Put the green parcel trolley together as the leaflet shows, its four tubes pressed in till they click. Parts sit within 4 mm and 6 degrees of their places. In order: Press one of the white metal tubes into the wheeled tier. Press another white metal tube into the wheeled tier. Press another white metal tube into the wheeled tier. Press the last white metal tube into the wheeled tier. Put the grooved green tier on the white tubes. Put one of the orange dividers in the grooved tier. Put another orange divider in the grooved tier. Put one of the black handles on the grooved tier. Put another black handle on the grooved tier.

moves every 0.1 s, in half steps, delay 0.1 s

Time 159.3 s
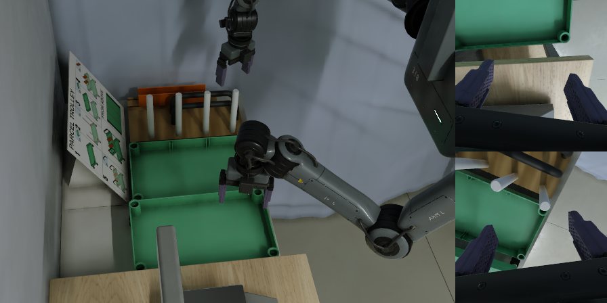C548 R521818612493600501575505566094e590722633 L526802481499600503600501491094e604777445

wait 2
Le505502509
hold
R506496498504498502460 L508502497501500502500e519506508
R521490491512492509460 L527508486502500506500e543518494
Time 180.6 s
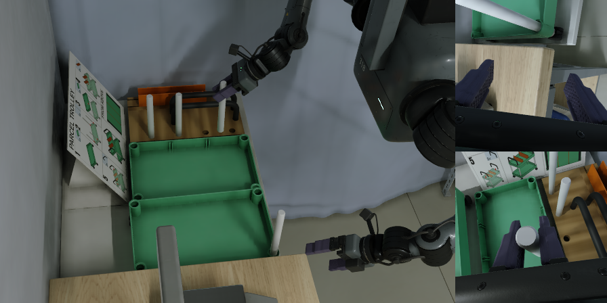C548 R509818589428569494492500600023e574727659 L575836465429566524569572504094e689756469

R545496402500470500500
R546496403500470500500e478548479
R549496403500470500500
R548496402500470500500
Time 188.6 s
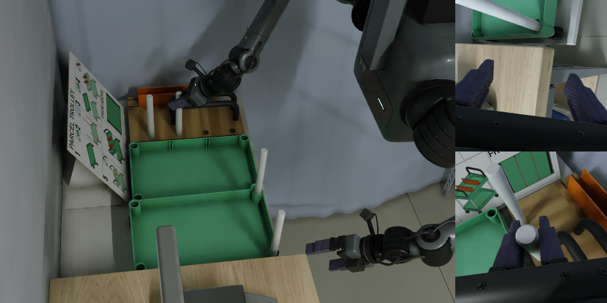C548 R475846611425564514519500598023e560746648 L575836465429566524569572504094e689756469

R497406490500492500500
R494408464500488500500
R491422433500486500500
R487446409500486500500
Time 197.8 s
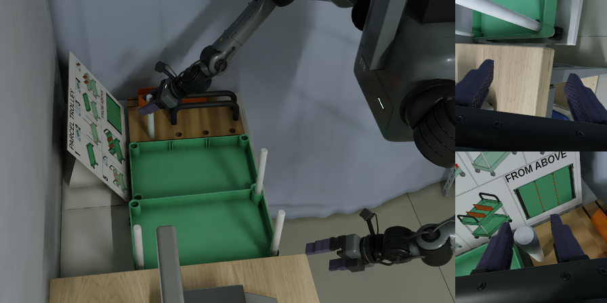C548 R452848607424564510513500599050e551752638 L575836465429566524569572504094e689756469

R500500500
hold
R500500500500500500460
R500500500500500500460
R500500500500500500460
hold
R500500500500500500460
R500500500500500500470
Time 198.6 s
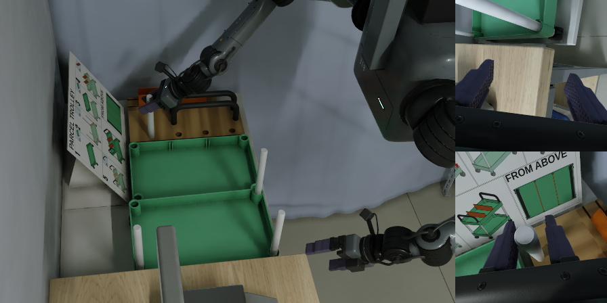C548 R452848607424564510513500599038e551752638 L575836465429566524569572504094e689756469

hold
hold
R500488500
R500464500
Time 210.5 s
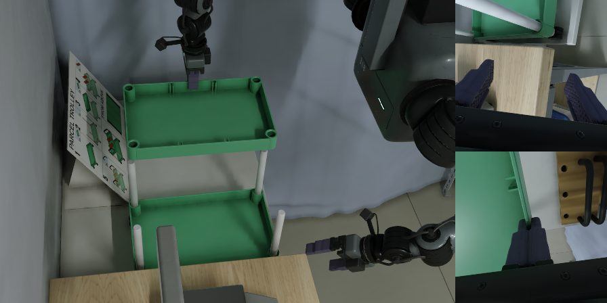C548 R492802578500600500484500599004e535714636 L575836465429566524569572504094e689756469

R512502395e448462427
R512500395e453478427
R512502395e458492426
R513502396e461484421
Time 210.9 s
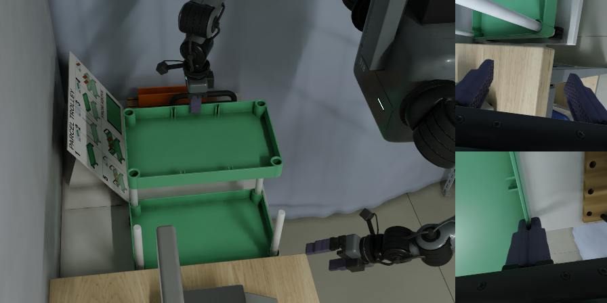C548 R494803555500600500484500599004e523707620 L575836465429566524569572504094e689756469

R511502403e467484419
R509506417
R507510434
R504518459
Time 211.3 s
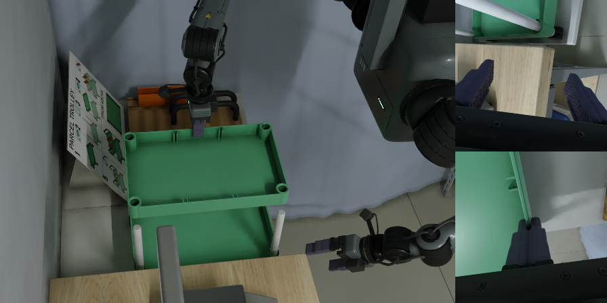C548 R496804537500600500484500599004e515705602 L575836465429566524569572504094e689756469

R501522482497498500500
R502514496
R500504500
R500498500496500501500
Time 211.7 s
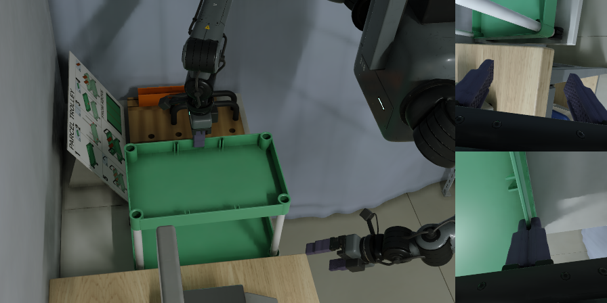C548 R497808532500600500483500599004e513708597 L575836465429566524569572504094e689756469

hold
R499498498496500498500
hold
hold
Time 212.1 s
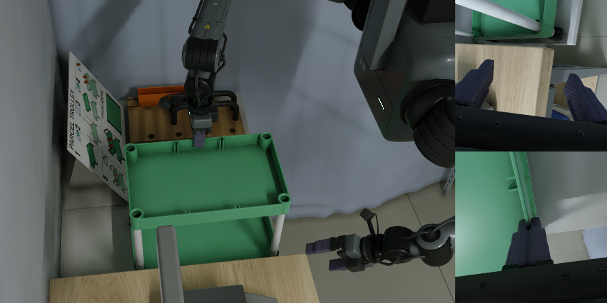C548 R497808532500600499483501599004e513708597 L575836465429566524569572504094e689756469

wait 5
R500500497
R500504497
R500508497
R499508498
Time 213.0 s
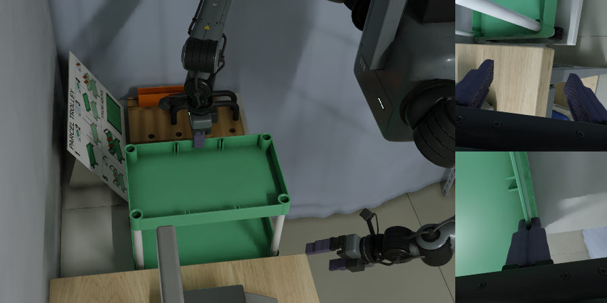C548 R497809532500600499483501599004e513709597 L575836465429566524569572504094e689756469

R499508498
R500508500
R500510500
R500510500
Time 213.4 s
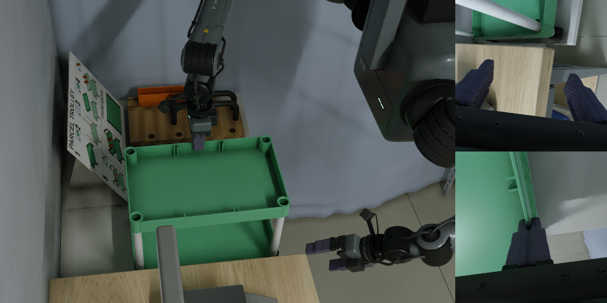C548 R497811532500600499483501599004e513710597 L575836465429566524569572504094e689756469

R502510499
R500510500
R500508500
R499508498
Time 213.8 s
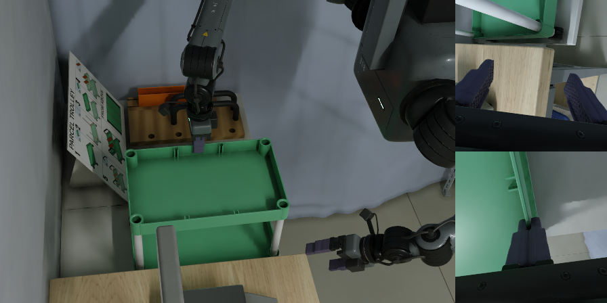C548 R497814532500600499483501599004e513712596 L575836465429566524569572504094e689756469

R499506498
R502506499
R502504499
R502502499497500500500
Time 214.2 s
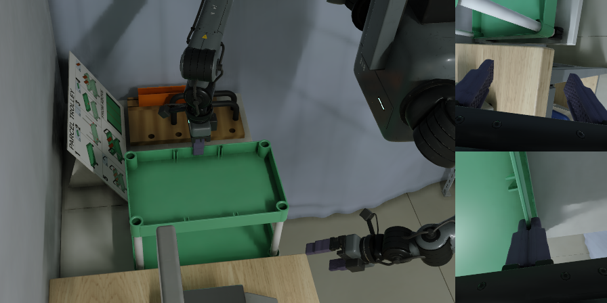C548 R497815532500600499483501599004e513713596 L575836465429566524569572504094e689756469

hold
hold
R502502499500500500518
R502500499
hold
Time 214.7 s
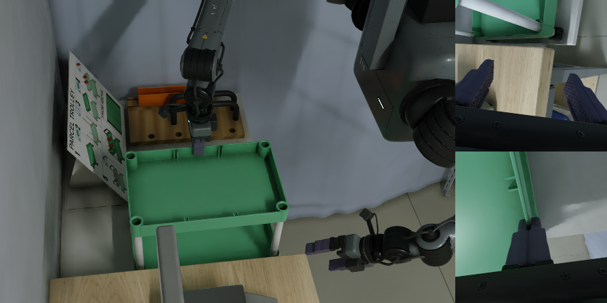C548 R497815532500600499483501599004e513713596 L575836465429566524569572504094e689756469

hold
hold
hold
hold
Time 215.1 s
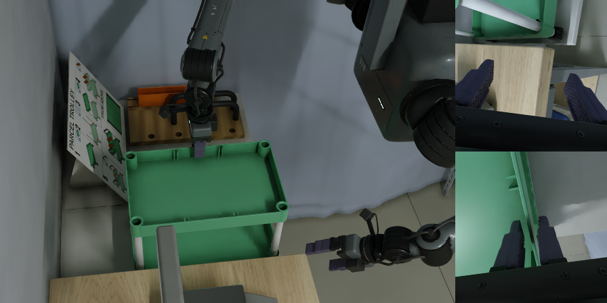C548 R497815531500600499483501599022e513713596 L575836465429566524569572504094e689756469

hold
R500474500
R499450506
R492444529e510460535
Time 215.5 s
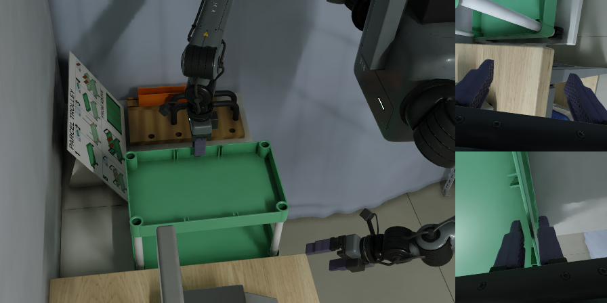C548 R497812531500600498483502599022e513712596 L575836465429566524569572504094e689756469

R490452556500500503500e519462556
R486476579499500506500
R484506594499500508500
R484524599499500511500
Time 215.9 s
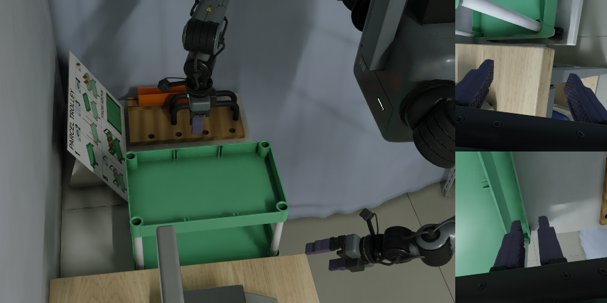C548 R494804545497600498483501599022e517705608 L575836465429566524569572504094e689756469

R482532598499500511500
R481536596500500513500
R481538593498502514500e547516570
R483540595497502515500e554514569
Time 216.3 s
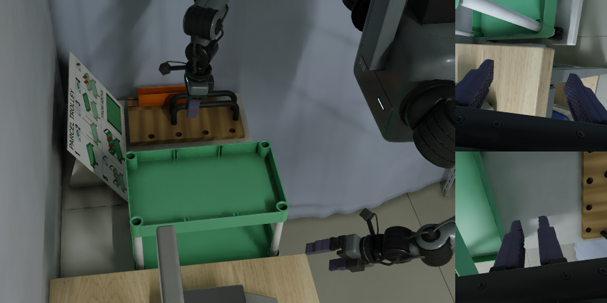C548 R490811566487599497483501599022e526709626 L575836465429566524569572504094e689756469

R480542594498500517500
R484544594500500516500
R482540590497500515500
R480544592497500515500e563528552
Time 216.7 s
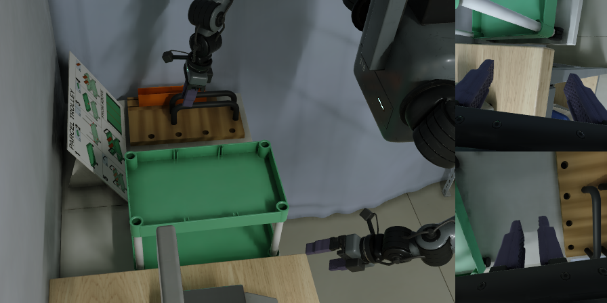C548 R487819584478597496483501599022e538713640 L575836465429566524569572504094e689756469

R481542593498502517500e563530545
R481542593498502517500e553518535
R481542593498500517500e547516527
R480540592497500515500e543522522
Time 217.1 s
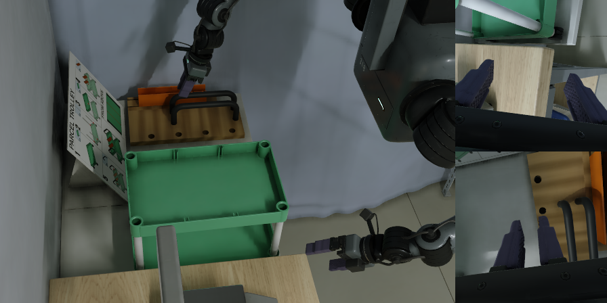C548 R482830607465594494484501599022e551718649 L575836465429566524569572504094e689756469

R483542592498500514500
R483542592498500514500
R482542590498502514500
R482548588498502514500
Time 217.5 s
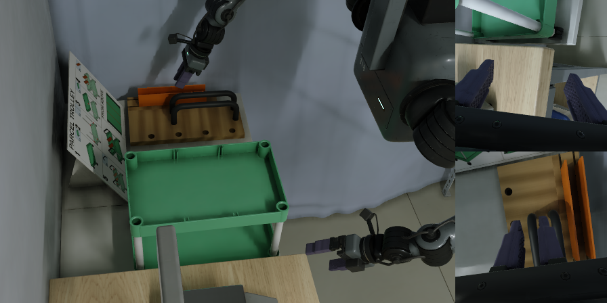C548 R478839628456589493484500599022e557722653 L575836465429566524569572504094e689756469

R483556579497500512500
R488570563499500508500
R489578544499500506500
R489580521
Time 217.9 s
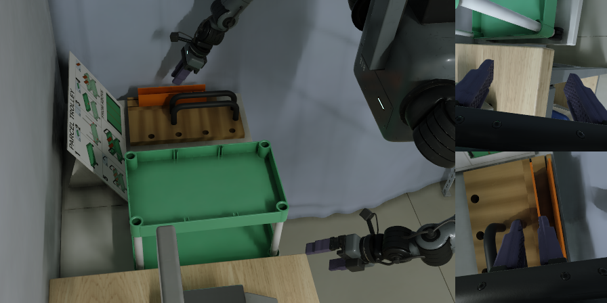C548 R475851643450586492484500599022e555729650 L575836465429566524569572504094e689756469

R488574507
R488564497
R489554496
R492540496
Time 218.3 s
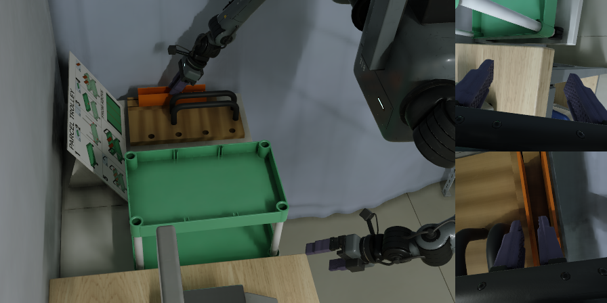C548 R473866646448585492484500599022e548743642 L575836465429566524569572504094e689756469

R495526497
R499514498
hold
hold
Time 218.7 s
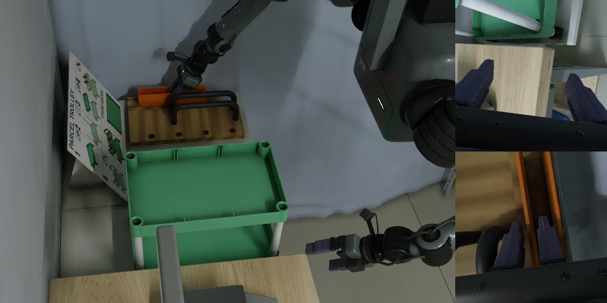C548 R472873646448585492484500599022e547750637 L575836465429566524569572504094e689756469

hold
R500500500500500500478
hold
hold
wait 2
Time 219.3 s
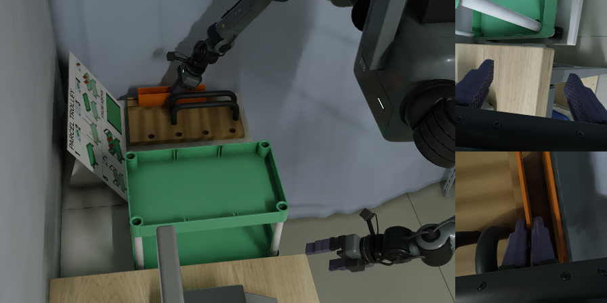C548 R472873646448585492484500599009e547750637 L575836465429566524569572504094e689756469

hold
R499486498
R499462498
R498434501
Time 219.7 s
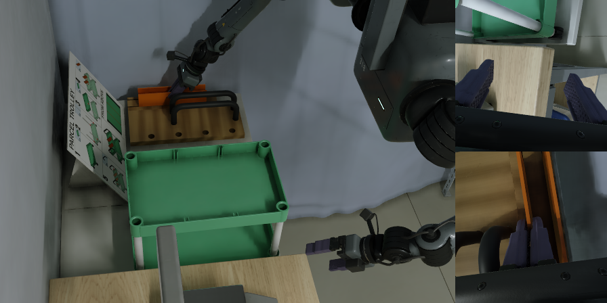C548 R472871646448585492484500599007e547748637 L575836464429566524569572504094e689756469

R500410503
R500398500
R501394494
R501398479500494500500
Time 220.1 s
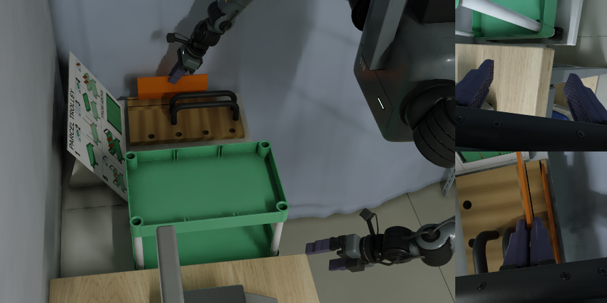C548 R472851646448585492485500599007e552733648 L575836465429566524569572504094e689756469

R501406456499482498500
R503418432499474498500
R503430416499470498500
R504438408500466500500
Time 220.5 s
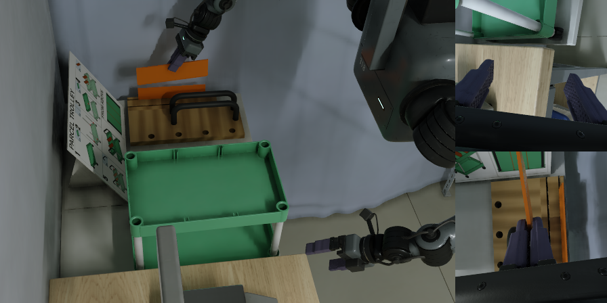C548 R472831635450585485471500596007e562722655 L575836465429566524569572504094e689756469

R505440405500464500500
R505442405500464497500
R504444408500464497500
R505446409500464500500
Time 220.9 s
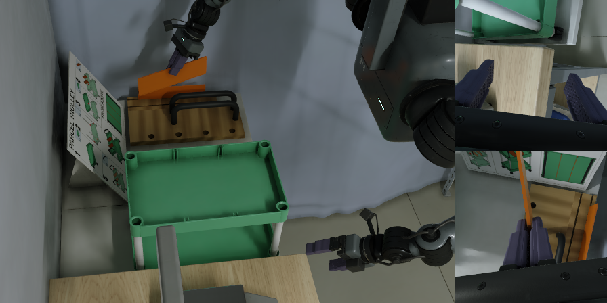C548 R474819614457586473447500585007e564718656 L575836465429566524569572504094e689756469

R508448413500464500500
R506448414500464497500e474482490
R505448415500464497500
R506446417502464499500
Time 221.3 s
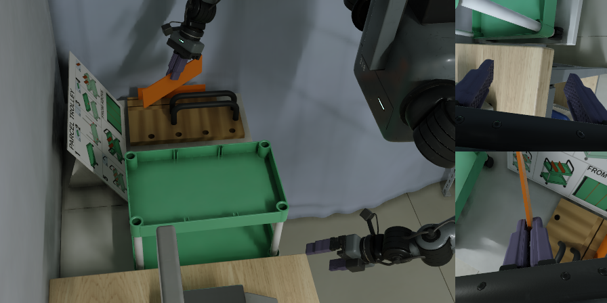C548 R475807595466586463426500567007e560716655 L575836465429566524569572504094e689756469

R509450417502464499500
R508452415500464500500
R508458413499464498500
R510464409500464497500
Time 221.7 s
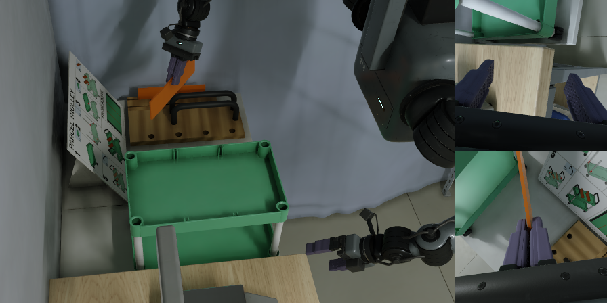C548 R477796577478587456410500544007e552713650 L575836465429566524569572504094e689756469

R510470406502464499500e441478457
R512478402500464500500
R514484398500464500500
R516492396502464499500
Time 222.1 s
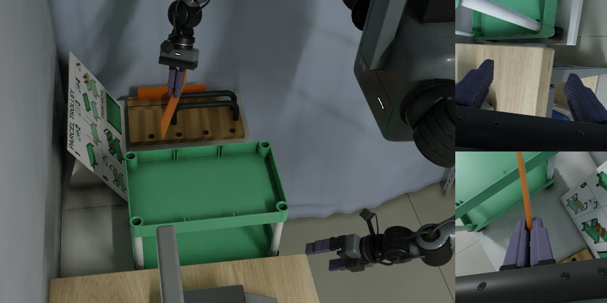C548 R480790555491587452402500518007e539709641 L575836465429566524569572504094e689756469

R516496394501466502500
R516500394500468500500
R514500395500470500500e446492418
R513500393500476500500e451490414
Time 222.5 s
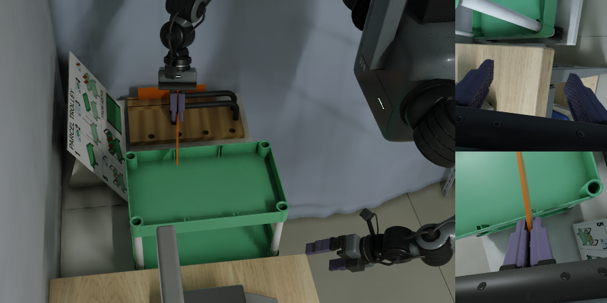C548 R483790535502588452400500495007e526708626 L575836465429566524569572504094e689756469

R512500395501486502500
R513502396
R511504400
R507508418
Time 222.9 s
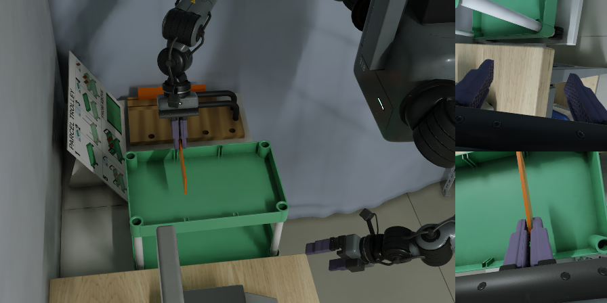C548 R486790509508588453401500483007e516707607 L575836465429566524569572504094e689756469

R507522447
R503522475
R501512492
hold
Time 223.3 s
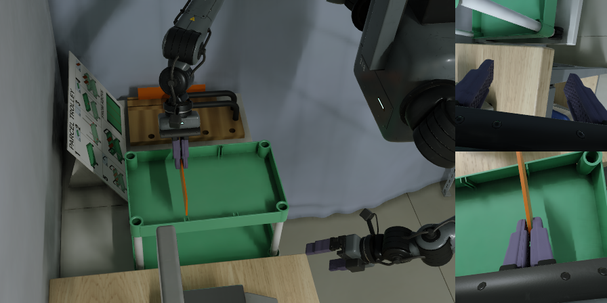C548 R488794499508588453401500483007e513710596 L575836465429566524569572504094e689756469

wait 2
R500500500500498500500
R499504498
R500508497498498501500
R502512499
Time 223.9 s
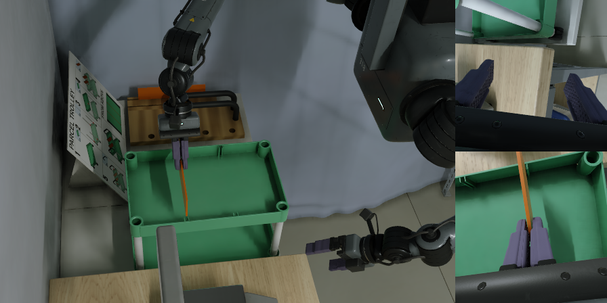C548 R487794499508588453402500483007e513710596 L575836465429566524569572504094e689756469

R500512500
R498510501
R499510498
R501508494
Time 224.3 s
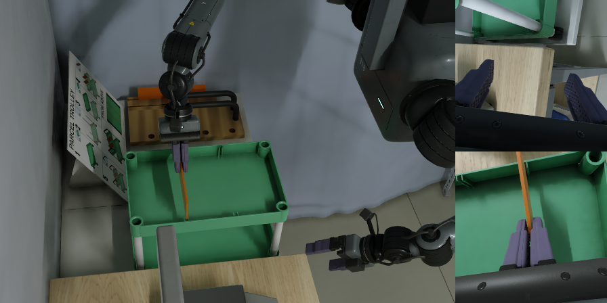C548 R487797498508588452402499482007e513712596 L575836465429566524569572504094e689756469

R502506493499500498500
R500506497496500498500
R500508503494500499500
R500508503493500501500
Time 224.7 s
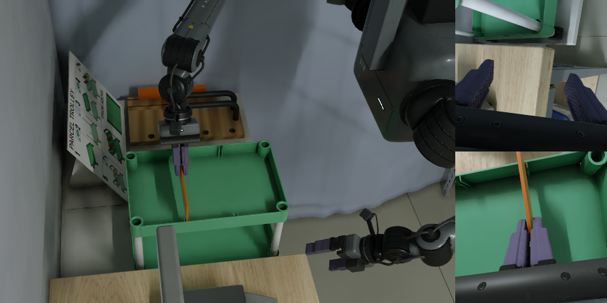C548 R488799497509587451402500482007e513713595 L575836465429566524569572504094e689756469

R500510503494500499500
R498512504
R500512503
R500510500
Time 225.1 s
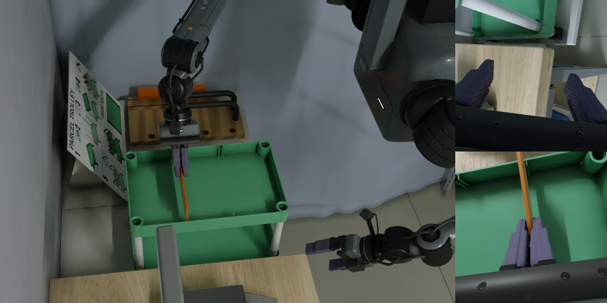C548 R487801498509585448402499482007e513716598 L575836465429566524569572504094e689756469

R500510500
R500510500
R500510500
R500512500
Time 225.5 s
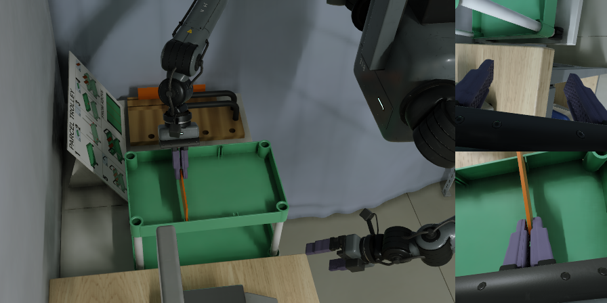C548 R488803498509585448402499482007e513717597 L575836465429566524569572504094e689756469

R500512500
R500510500
R498508501
R498506501
